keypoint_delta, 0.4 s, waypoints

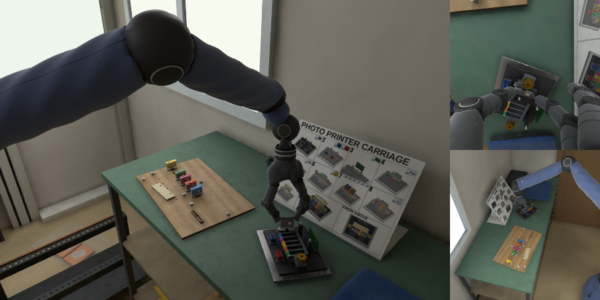R 175 644 803, 4 98 -18, 90 4 42, 66, tips 0 -29 176, 15 90 178, -15 31 181. Base. Camera 736, 0 47 88, 100 1 0

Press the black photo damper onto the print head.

R496501479522511536496497524t500509498i500500500m500487497 B500500500
